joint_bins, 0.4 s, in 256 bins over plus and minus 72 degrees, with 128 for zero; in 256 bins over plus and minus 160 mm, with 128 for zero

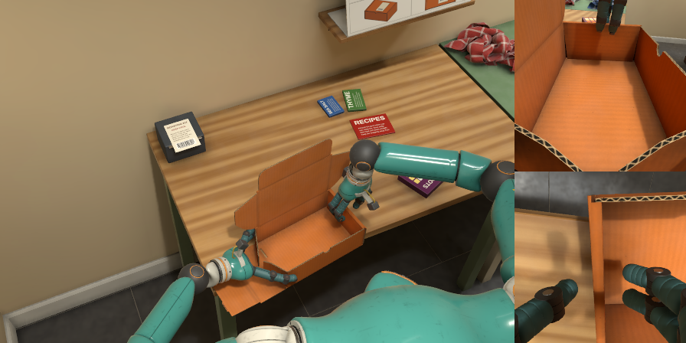R joints 87 37 -72 87 79 -82 -47, 511 -46 84, 9 5 -99, -42 91 1, 37, tips 0 -28 146, 12 27 147, -12 26 147. L joints 17 59 -29 105 127 -34 8, 431 160 53, 37 -88 -30, -92 -39 0, 126, tips 0 87 137, 12 -85 139, -12 -83 140. Torso joints 473. Base. Camera -387 298 1364, 64 -8 -77, -14 -99 -2

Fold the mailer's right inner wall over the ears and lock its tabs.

128 128 128 128 128 128 128 74 128 128 128 128 128 128 128 128 128 128 128 128 128 128 128 128 255 128 128 128 128 128 128 128 128 128 128 128 128 128
